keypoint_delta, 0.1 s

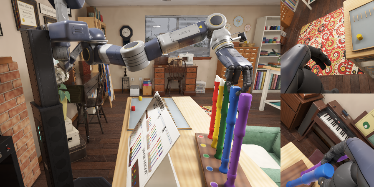R 315 153 539, 2 100 -1, 28 -1 -96, 22, tips 13 26 124, 23 62 126, 7 64 125, -10 43 56, -22 42 51. L -301 167 1441, 0 100 0, -90 0 -44, 50, tips 15 -15 124, 23 -79 126, 7 -79 125, -10 -41 66, -21 -39 59. Base. Camera 496, 0 29 96, 100 1 0

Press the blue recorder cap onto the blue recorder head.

R500511500503500487495501516t505531488i497483494m499487495r501500500l500500500 L501500500504500502496500498t500500500i500500500r500500499l500500500
